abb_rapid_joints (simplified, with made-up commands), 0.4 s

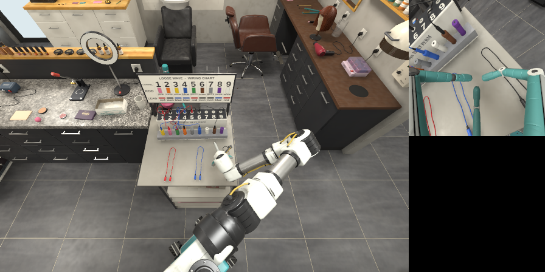R joints 32 94 -88 140 6 -69 -81, 356 -476 988, 43 -39 -82, -82 22 -54, 24, tips 0 -18 168, 16 10 168, -16 9 167. Torso joints 532. Base. Head -42 57. Camera 24 -58 2043, 40 -35 -85, -66 -75 0
MoveAbsJ [31.7,94.2,-87.9,140.3,5.8,-69.2,-80.6], v10, fine, tool0;
g_MoveTo 24.1;
Set_thumb [0.0,-18.1,167.7];
Set_index [16.2,9.5,167.5];
Set_middle [-16.2,9.0,166.9];
Set_torso [532.3];
Set_base [0.0,0.0,0.0];
Set_head [-41.5,57.5];

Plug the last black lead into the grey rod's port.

MoveAbsJ [25.7,96.6,-93.0,137.8,4.5,-59.7,-78.2], v300, fine, tool0;
g_MoveTo 24.2;
Set_thumb [0.0,-18.0,167.8];
Set_index [16.0,9.5,167.6];
Set_middle [-16.3,9.2,167.1];
Set_base [0.0,-0.1,0.0];
Set_head [-41.4,57.5];
